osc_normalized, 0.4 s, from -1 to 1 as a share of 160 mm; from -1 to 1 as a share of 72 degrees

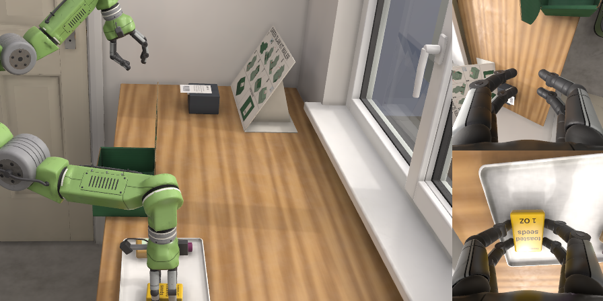R 552 -391 24, 6 -1 -100, 13 99 0, 46, tips 18 -30 147, 18 32 146, -18 32 146, -18 -31 146. L 526 351 294, 40 0 -92, -92 -1 -40, 35, tips 18 25 146, 18 -25 147, -18 -26 146, -18 26 147. Base. Camera 424 -1465 954, 19 86 -47, 98 -18 7

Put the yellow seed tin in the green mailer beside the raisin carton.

[-0.076, 0.218, 0.328, -0.005, 0.000, 0.000, 0.50, 0.000, 0.000, 0.000, 0.000, 0.000, 0.000, 0.000, 0.000, 0.000, 0.000, 0.000, 0.000, -0.003, -0.001, 0.002, 0.000, 0.000, 0.000, 0.45, 0.000, 0.000, 0.000, 0.000, 0.000, 0.000, 0.000, 0.000, 0.000, 0.000, 0.000, 0.000, 0.000, 0.000, 0.000]
